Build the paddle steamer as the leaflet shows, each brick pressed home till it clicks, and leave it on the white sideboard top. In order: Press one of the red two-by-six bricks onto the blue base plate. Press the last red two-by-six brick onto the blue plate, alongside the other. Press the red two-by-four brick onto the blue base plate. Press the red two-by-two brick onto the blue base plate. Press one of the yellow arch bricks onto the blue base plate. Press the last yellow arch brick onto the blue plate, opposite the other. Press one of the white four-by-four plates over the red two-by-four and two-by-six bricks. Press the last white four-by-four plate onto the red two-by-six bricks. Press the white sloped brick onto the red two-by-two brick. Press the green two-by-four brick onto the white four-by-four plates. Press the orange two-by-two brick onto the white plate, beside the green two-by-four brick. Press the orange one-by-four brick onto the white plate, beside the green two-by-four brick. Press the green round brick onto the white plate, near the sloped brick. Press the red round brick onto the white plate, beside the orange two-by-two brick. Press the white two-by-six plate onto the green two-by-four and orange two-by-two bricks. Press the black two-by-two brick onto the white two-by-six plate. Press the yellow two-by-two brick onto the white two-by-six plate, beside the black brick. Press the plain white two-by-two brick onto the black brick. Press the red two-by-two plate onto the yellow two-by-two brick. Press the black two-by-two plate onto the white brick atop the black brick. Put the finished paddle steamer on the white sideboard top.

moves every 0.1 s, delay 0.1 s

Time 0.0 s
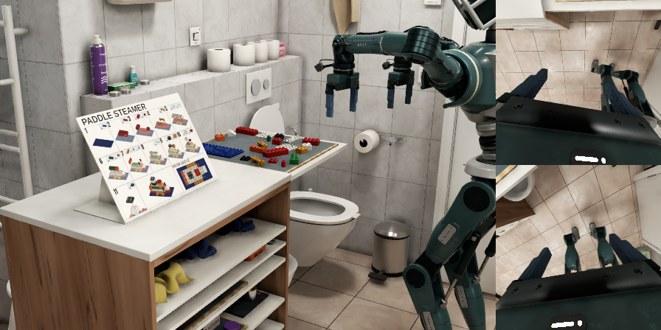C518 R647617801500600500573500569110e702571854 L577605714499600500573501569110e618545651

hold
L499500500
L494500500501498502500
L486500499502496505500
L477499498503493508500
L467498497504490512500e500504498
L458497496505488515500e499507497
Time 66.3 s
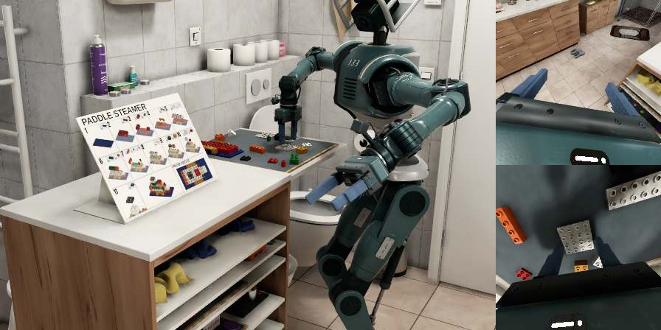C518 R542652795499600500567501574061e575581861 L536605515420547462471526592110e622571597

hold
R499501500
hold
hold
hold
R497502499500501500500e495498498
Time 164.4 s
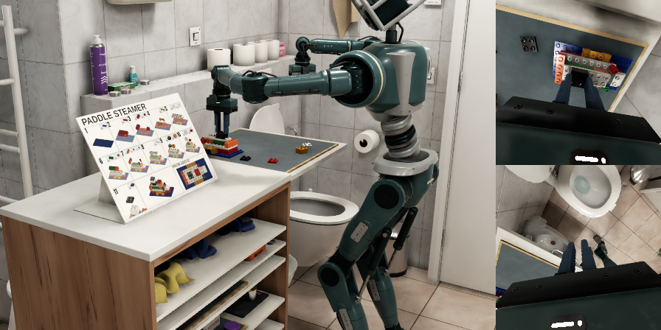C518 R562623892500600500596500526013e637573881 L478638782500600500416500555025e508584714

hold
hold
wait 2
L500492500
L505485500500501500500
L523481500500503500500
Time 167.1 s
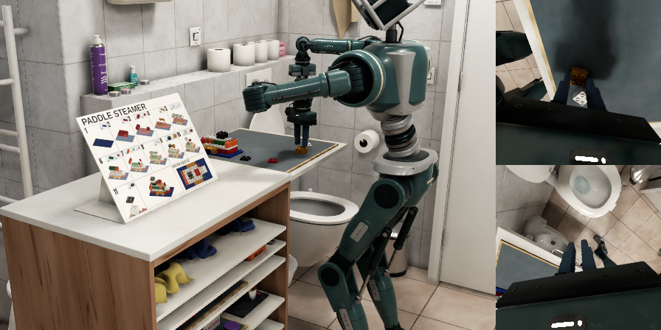C518 R562623892500600500596500526013e637573881 L552650781500600500438500578029e510594719

L501502501
L502504502500499500500
L501504502
L500503501
L500504501
L500505500
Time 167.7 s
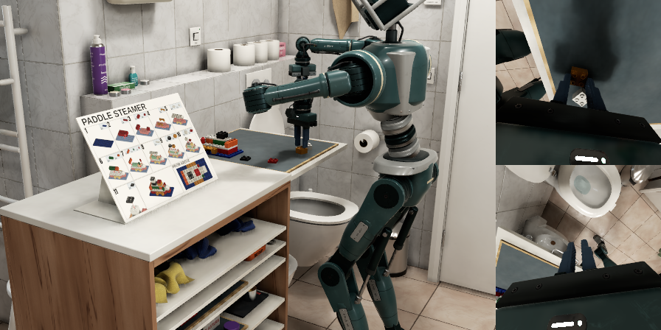C518 R562623892500600500596500526013e637573881 L552652781500600500437500578029e510595720

L500504500
hold
hold
L500501500500500500471
hold
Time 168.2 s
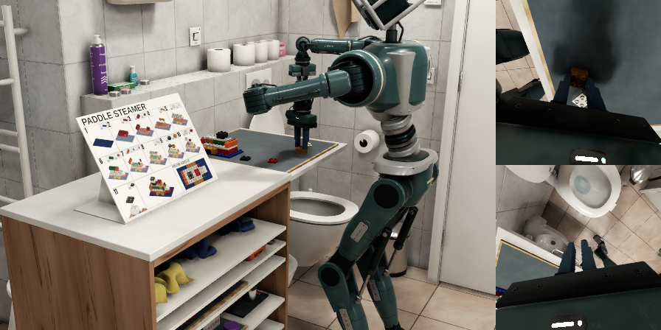C518 R563623892500600500596500526013e637573881 L552653781500600500437500578027e510595719

hold
hold
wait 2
L500492500
L499480500
L495463500500499500500
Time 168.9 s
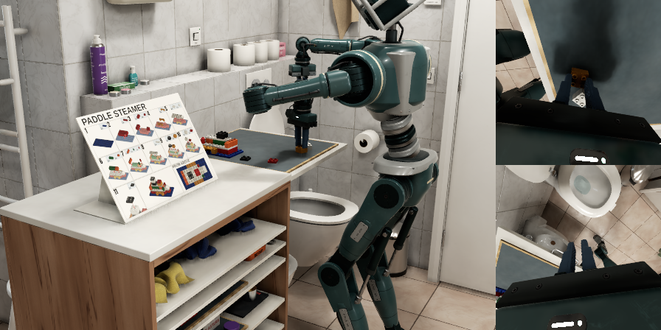C518 R562623892500600500596500526013e637573881 L552649781500600500437500578025e510594720

L490451500500497500500
L476448502500495500500e496467492
L462454504499494500500e497470488
L448469505499494500500
L440484505500494500500
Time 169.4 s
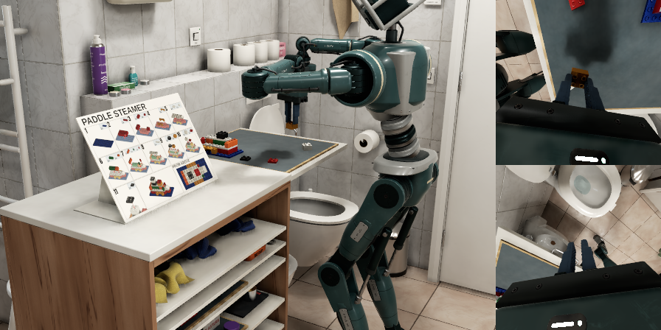C518 R563623892500600500596500526013e637573881 L537626783500600500431500573025e508580714

L436495505500493501500
L435499505500493501500
L435500506500493501500
L434501506501493501500
L434501506501494501500
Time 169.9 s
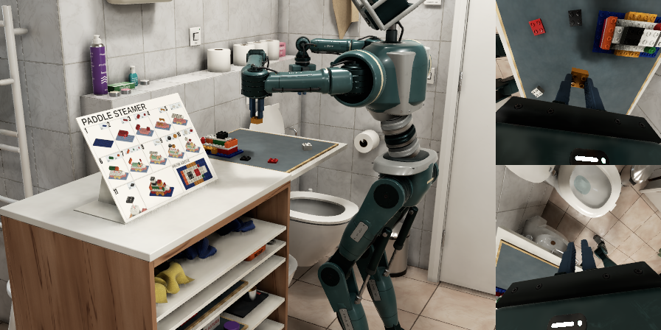C518 R562623892500600500596500526013e637573881 L504625785501600500423501563025e508580711

L434501506500494501500
L435504507500494501500
L439509506500495502500
L451518504500496502500
L466525503500497502500
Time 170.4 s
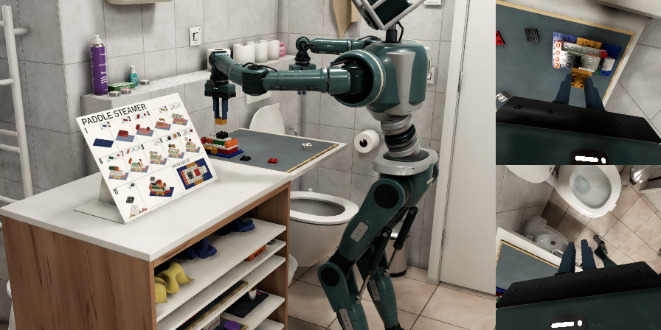C518 R562623892500600500596500526013e637573881 L472628788501600500417501555025e509580723

L483524502
L494517502
L500510501
L501505501500500500500
hold
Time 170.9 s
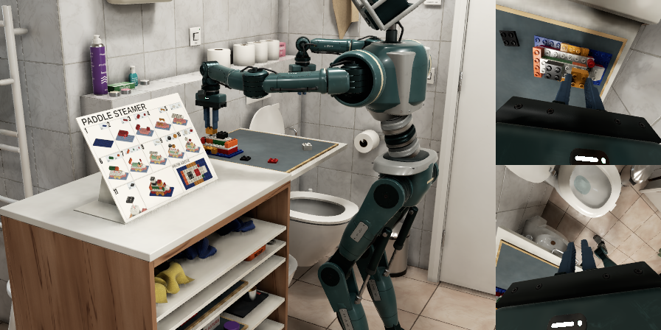C518 R562623892500600500596500526013e637573881 L468636788500600500416499554025e509583725

L500500500
L500500500
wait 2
L500502500
L500503500
L500504500
L500505500
L501508499
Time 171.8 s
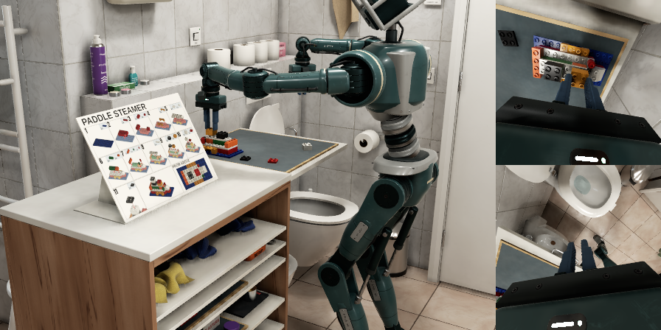C518 R562623892500600500596500526013e637573881 L468637788500600500416500554025e509584726

L501511499499500499500
L501516499
L501521498
hold
L501517498
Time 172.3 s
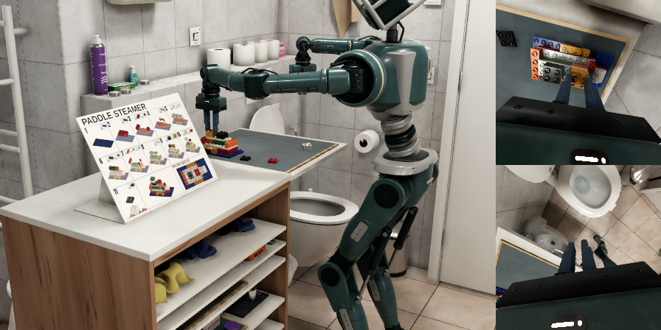C518 R563623892500600500596500526013e637573881 L468638788500600500416500554025e509584726

hold
hold
L500509499499500499500
L500502500500500500500
L500500500
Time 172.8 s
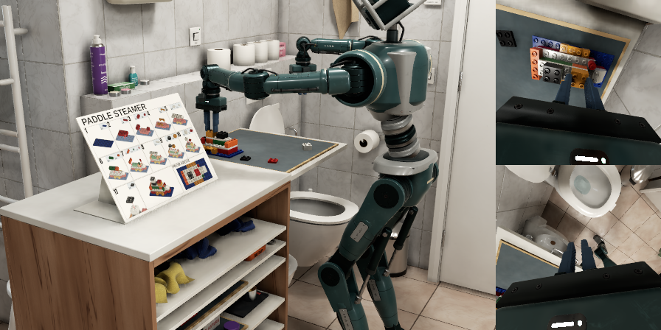C518 R563623892500600500596500526013e637573881 L468638788500600500416499554025e509584725

L500500500500500500510
L500500500500500500504
hold
hold
hold
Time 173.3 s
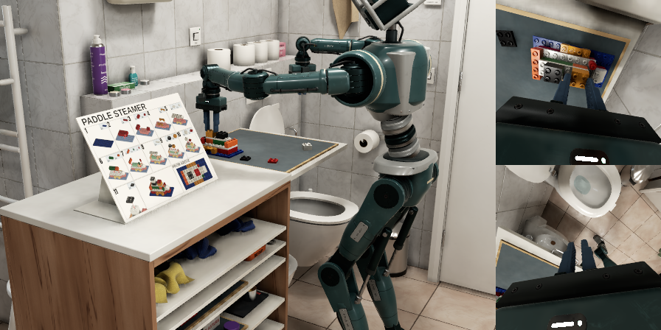C518 R562623892500600500596500526013e637573881 L468638788500600500416500554029e509584725

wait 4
L499500500
hold
hold
hold
L501492500
L506484500500502500500
L524481501500505500500
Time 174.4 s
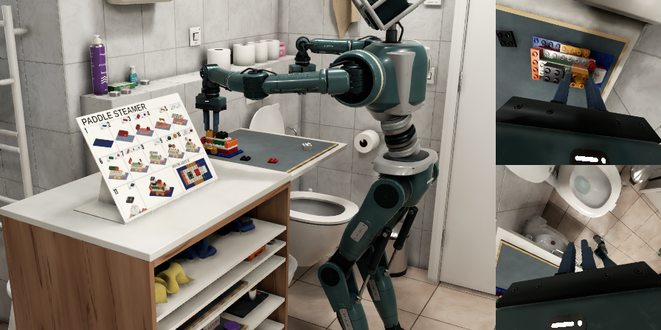C518 R562623892500600500596500526013e637573881 L468636788500600500416499555029e509583725

L544485502500509500500
L557490503500512500500
L561495503500514499500
L564499503499516499500
L564500503499517499500
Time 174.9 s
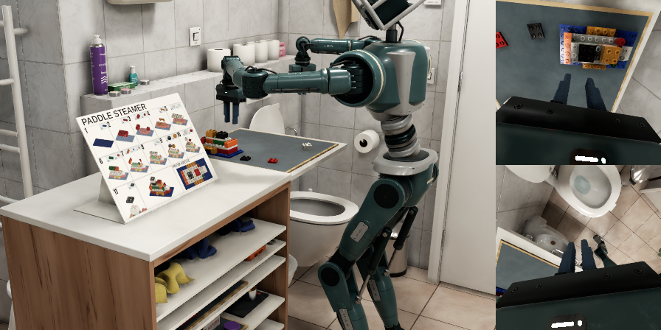C518 R563623892500600500596500526013e637573881 L493630789499600501428499570029e508582716

L565501503500518499500e500499501
L564501503500518499500
L564500503500519499500
L564501503499519499500
L564503503499518499500
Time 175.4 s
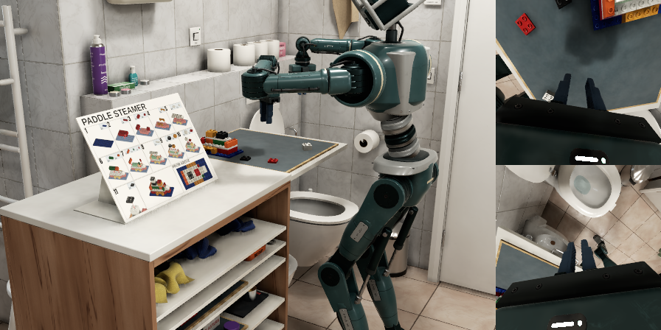C518 R562623892500600500596500526013e637573881 L526630791499600500455499589029e509582720

L563507503500517499500
L558517503500515499500
L551528503500514499500
L535536502500512499500
L519537501500509499500
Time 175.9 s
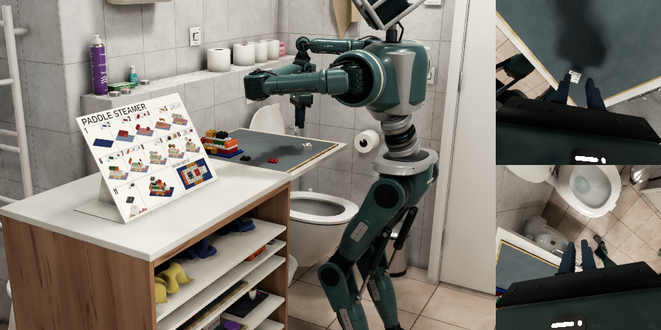C518 R563623892500600500596500526013e637573881 L556639793500600500481500598029e512589733

L507529500
L502518500500502500500
L500508500
L500503500
hold
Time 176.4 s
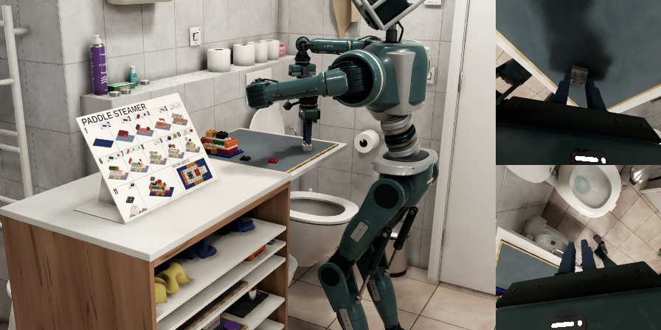C518 R562623892500600500596500526013e637573881 L558650793500600500488500599029e513594734

hold
L500502500
L501504500
L501507500
L501508501
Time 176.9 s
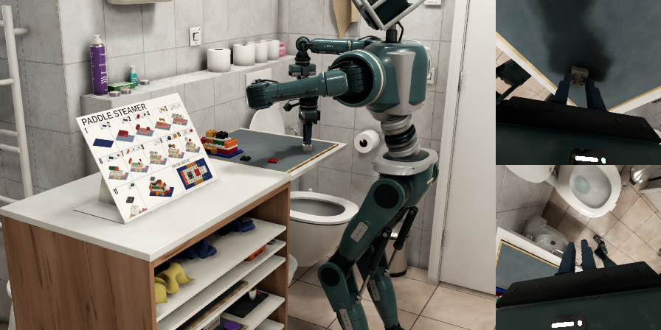C518 R562623892500600500596500526013e637573881 L559652793500600500488500599029e513595734

L500505500501500500500
hold
L500501500
hold
L500501500500500500471
hold
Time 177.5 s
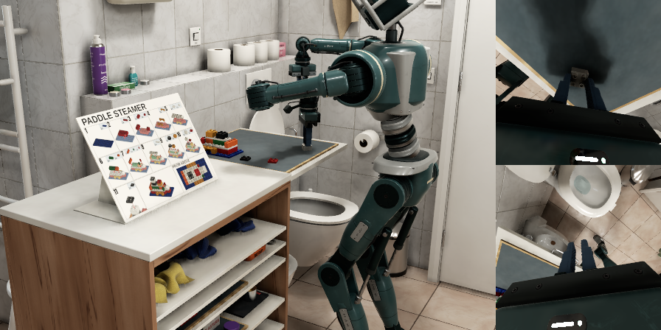C518 R562623892500600500596500526013e637573881 L559653793500600500488500599029e513595734

hold
hold
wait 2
L500493500
L499482500500501500500
L495466500500504500500
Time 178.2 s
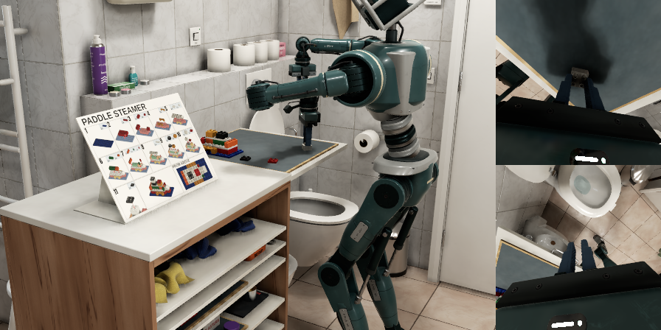C518 R562623892500600500596500526013e637573881 L559651793500600501488499599025e513594734

L489454498500507500500
L478451497500510500500
L466457495500512500500
L454470493499513500500
L446483493499513500500
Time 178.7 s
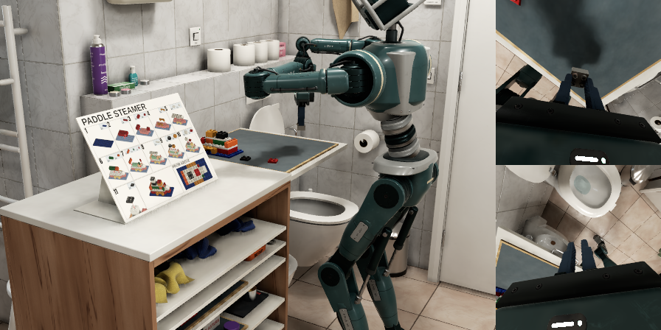C518 R563623892500600500596500526013e637573881 L548629791500600501504499600025e509582725

L442493492500514500500
L441498492500514500500
L440500492500515501500
L440500492500515501500
L440500492500514501500
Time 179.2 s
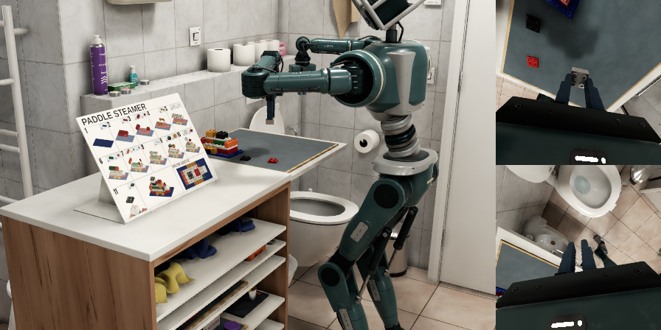C518 R562623892500600500596500526013e637573881 L517626787501600501529499596025e508581713

L441501492500514500500
L441501492500513501500
L443502492500512501500
L450505493500509501500
L460508495500507501500
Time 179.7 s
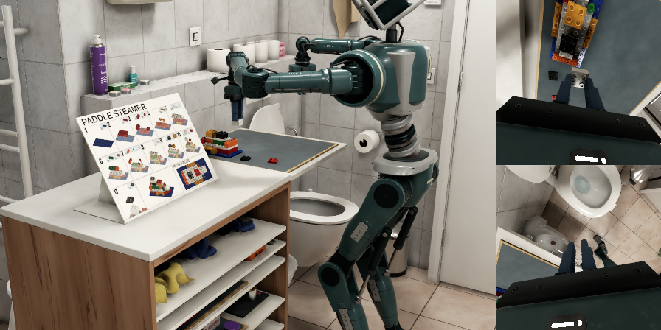C518 R562623892500600500596500526013e637573881 L487626782501600500550499587025e508580712

L476511498500504501500
L491511500
L499508500
hold
L500501500500501500500
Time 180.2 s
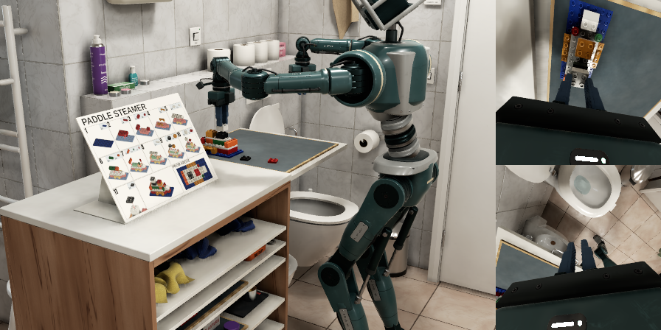C518 R563623892500600500596500526013e637573881 L479631781501600500554499584025e508582713

L500500501
L500500501500500500500
hold
hold
L499501501
L499501502
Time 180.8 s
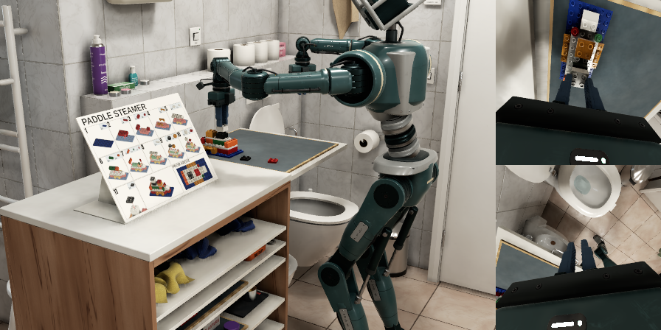C518 R562623892500600500596500526013e637573881 L478631781501600500554499584025e508582713

L499502502499500499500
L500502501
L500503500500500500500
L500504499
L500507499500500500500
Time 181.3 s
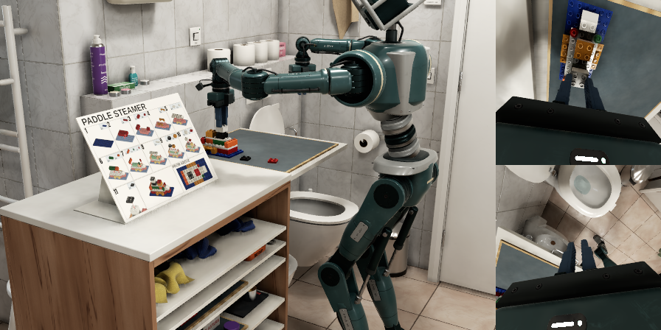C518 R562623892500600500596500526013e637573881 L478632782501600500554500584025e508582714

L501510499
L501515499499500499500
L501520498
L501521498
hold
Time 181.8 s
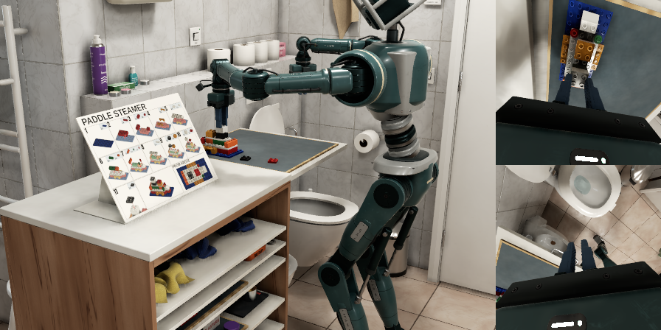C518 R563623892500600500596500526013e637573881 L478632782500600501554499584025e508583714

hold
L501510499499500499500
L500501500500500500500
L500499500
L501498499
